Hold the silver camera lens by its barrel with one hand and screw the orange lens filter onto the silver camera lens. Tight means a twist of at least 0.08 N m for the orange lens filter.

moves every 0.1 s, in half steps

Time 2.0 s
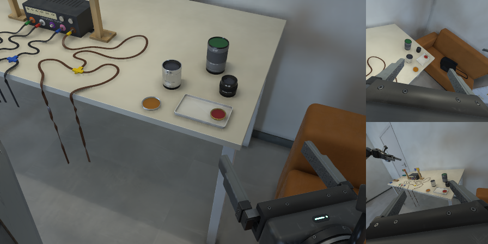C545 R528584320475507596597503525110e553605197 L429564431586550509517488402110e324549383

hold
L509514503500498502500
L524536508501494504497
L543562516501490506500
L558582523499486506496
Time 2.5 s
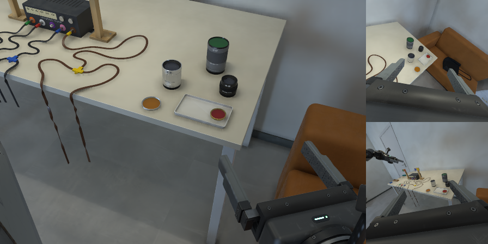C545 R528584320475507596597503525110e554605197 L435573433584553513522488403106e326549386

L565594526499484508500
L567596526501482508500
L565598524502482510500
L565598524501482508496
L565598526501482508500
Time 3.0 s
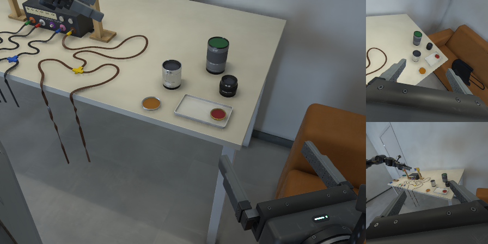C545 R528584320475507596597503525110e553605197 L451597439578558525536490407102e337551402

L565596526502482510500
L565596526502482510500
L567596526501484508497
L565598528501482508500
L563596529500482510500
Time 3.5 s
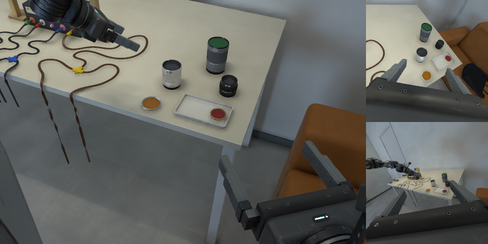C545 R528584320475507596597503525110e553605197 L467621446569564535550494414099e357555420

L563596531500482510500
L566594532502482510500e609536550
L562588537501482508500
L557576542501484508500
L544564538501486508500
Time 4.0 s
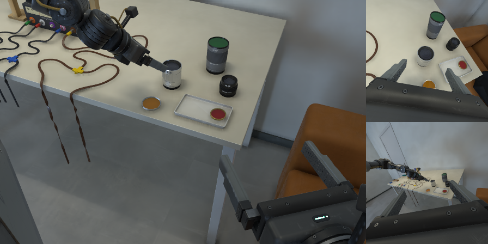C545 R528584320475507596597504525110e553605197 L482642455558569544562498422099e382564430

L533548531501488506500
L520528521
L507512509
hold
hold
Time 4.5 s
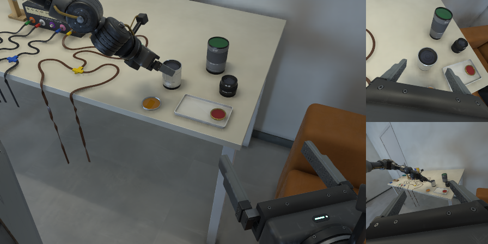C545 R528584320474507596597503525110e553605197 L486647458555569547565500424099e391568432

hold
L507508509
L517520516500500500494
L526532522
L530540526500500500485
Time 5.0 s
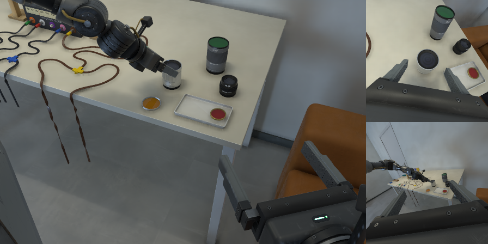C545 R528584320475507596597503525110e553605196 L490652462555570547565500424086e395570432

L533542527
L531540528500500500496
L523532521
L516520514e526510500
L509510507e518502501
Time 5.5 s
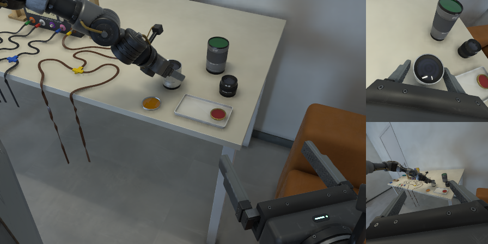C545 R528584320474507596597504525110e553605197 L496660467555570546565500424080e404575432

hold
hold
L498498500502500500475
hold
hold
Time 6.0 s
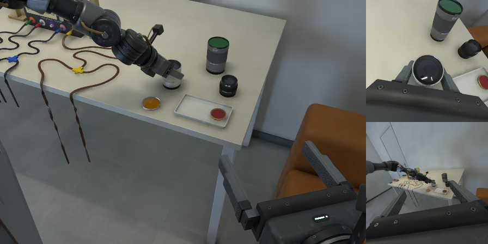C545 R528584320474507596597503525110e553605197 L496660467555569547565500424062e405575432

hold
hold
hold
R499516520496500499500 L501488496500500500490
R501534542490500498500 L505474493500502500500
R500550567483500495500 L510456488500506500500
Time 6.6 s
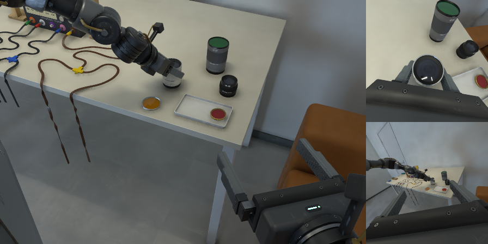C545 R528588326475511596597504525110e554607201 L496657466555569547564500423063e404574433

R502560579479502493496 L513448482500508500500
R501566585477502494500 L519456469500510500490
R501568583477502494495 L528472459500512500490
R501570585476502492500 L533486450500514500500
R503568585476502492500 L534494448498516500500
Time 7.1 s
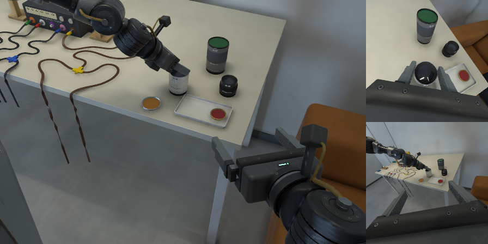C545 R529605347477531592597502524105e558611226 L502649457559569541556500417055e404570433

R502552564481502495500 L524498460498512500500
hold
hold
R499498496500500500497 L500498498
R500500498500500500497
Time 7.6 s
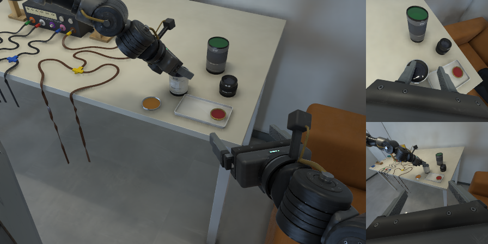C545 R529609353478537590597502523102e558611236 L505649453561570538553500415055e405571433

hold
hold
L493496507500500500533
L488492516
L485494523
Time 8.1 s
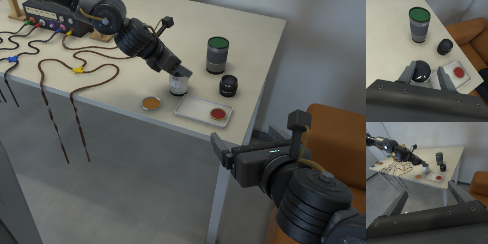C545 R529610353478537590597502523102e558611236 L503648456561570538553500415055e404570433

L485502523
L490512516500498500500
L495520509500498500527
L500534502
L502544502500500500493
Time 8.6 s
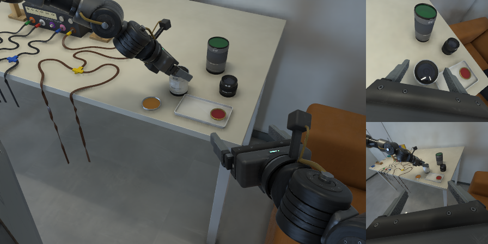C545 R529610353478537590597502523102e558611236 L502653458560570539554500416080e404572433

L504548499
L502542502
L502524502
hold
L500500500
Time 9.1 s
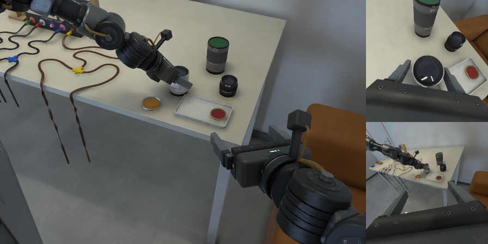C545 R529610353478537590597502523102e558611236 L502660459561570538554500416080e407576432

L498500498500500500474
hold
hold
hold
hold
hold
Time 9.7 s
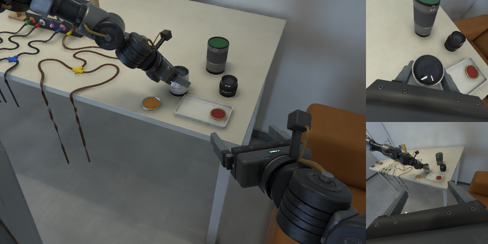C545 R529610353478537590597502523102e558611236 L502660459561570538554500416062e406577432

R501516520494500499496 L500480502500500500491
R501534544489500496500 L502460500500502500500
R501552569483500495500 L510442488502506498500
R501562581479502493500 L517442469500510500500
R501568585477502494500 L529456451500514500500
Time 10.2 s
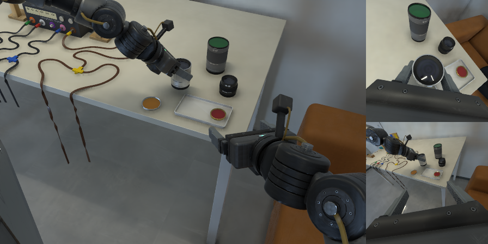C545 R529621367480549585597502522098e557610249 L504650455562570536550500413062e404572433

R503568585477502494500 L540476435500516500500e523490503
R503570585481502493500 L545494426500518500500e531498501
R501570585487502494500 L545498426500516500500e536506498
R499570585497502496500 L543502426500516498500e536512496
R495568582508502501500 L543504426500518498500e538512496
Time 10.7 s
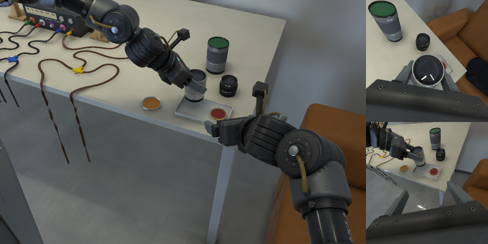C545 R529638389482558579598500522098e550608271 L515650437567570526537500407062e412572433

R493560570521502505500 L543504426500518500500e542512495
R493550556531502507500 L543504426500518500500e543514493
R495540543535502507500 L540504431502516500500e541510494
R493532533535502505500 L535504438500514500500
R494522525529502504500 L527502451500510498500
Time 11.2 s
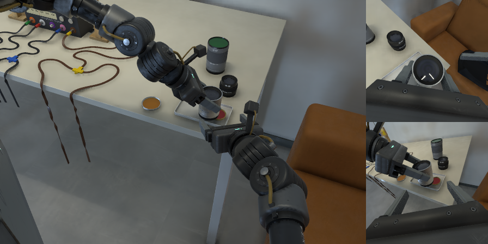C545 R527649402480536591598500521098e538617276 L525651421570570517524500403062e422575431

R497516519521502505500 L521500464500508498500
R500508510512500502500 L509498480
hold
L500496498
hold
R500500498
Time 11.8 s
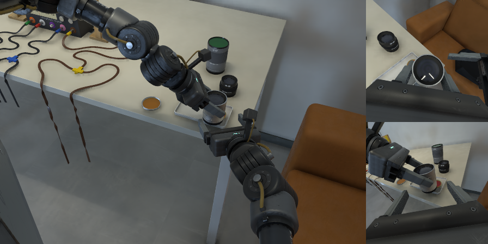C545 R527651404480529593598500521098e534620277 L527652418570569515521500402062e425576431

hold
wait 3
R496504511
R494508525500500500497
R490510542
R490512550500502500490
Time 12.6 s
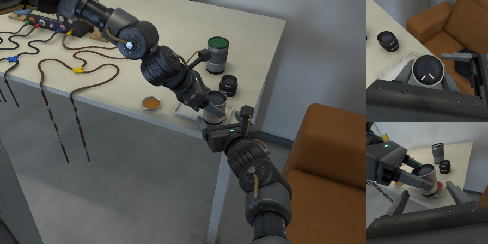C545 R526653409479529593598500522088e532618282 L527652418570569515521500402062e425576431

R488516554
R488516552500500500496
R490512542
R492508528
R496504513
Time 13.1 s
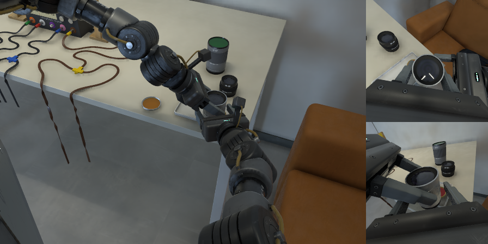C545 R523656420479529593598500522082e523610298 L527652418570569515521500402062e425576431

hold
hold
R500498498498502500473
hold
R500500498500500500500
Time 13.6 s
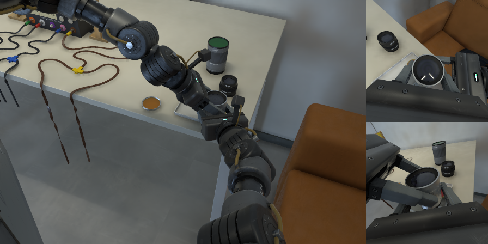C545 R523656420480530593598500521062e522609299 L527652418570569515521500402062e425576431

hold
hold
hold
R500498498500500500493
R500498498500500500504
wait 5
L500500500500500500518
hold
hold
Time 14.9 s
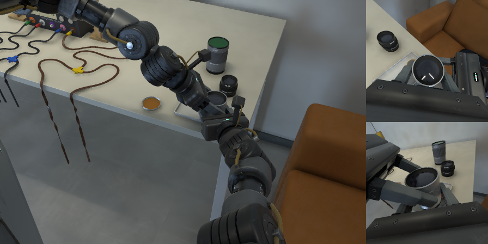C545 R523656420480530593598501521061e522609299 L527652418571569515521500402070e425576431

hold
R500496500
hold
L495484497
L491458497
L480432501
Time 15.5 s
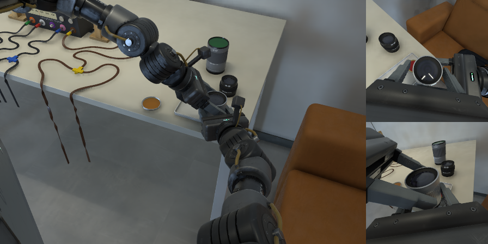C545 R523656420480530593598500521061e522609299 L527648418570569515521500402080e424574431

L463418508500496502500
L440440519500492502500
L419488537500486502500
L404536547498482502500e417506501
L405558551498482502500e422514496
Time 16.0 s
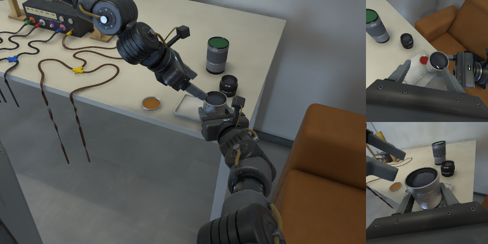C545 R523656420480530593598500521061e522609299 L511640424568570521529500404080e408568434

L407564553498480502503e424516494
L407562551500480502500e430516491
L408554549500476502500
L412544544500474502500
L425532538500474500504
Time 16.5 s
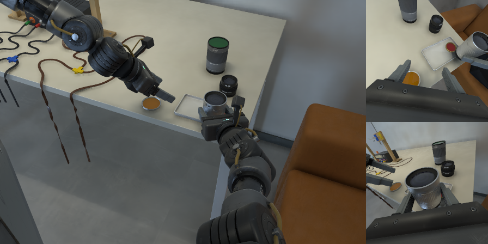C545 R523656420480530593598500521061e522609299 L489655437562572533547500412083e392572432

L442522529500478500500
L464512516500486500500
L485504506500492502500
hold
L502498498500500500500
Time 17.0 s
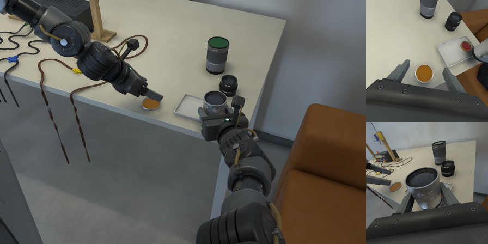C545 R523656420480530593598500521061e522609299 L480658441557572540557500418084e387572431

hold
hold
hold
hold
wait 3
L500506498500500500497
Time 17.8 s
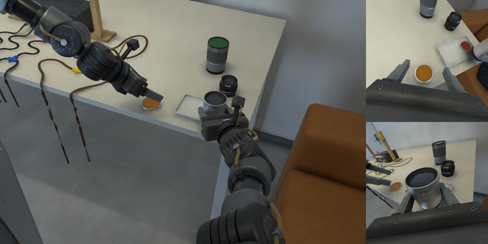C545 R523656420480530593598500521061e522609299 L480658441557572539557500418084e387572431

L500516498500500500492
L500528500
L500534500
L500536500
L500534498
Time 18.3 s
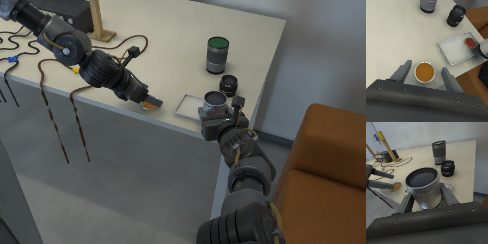C545 R523656420480530593598500521061e522609299 L480665441557572539557500418076e389576430

L500528498
L500518500500500500497
L498510500
L500502498500500500497
hold
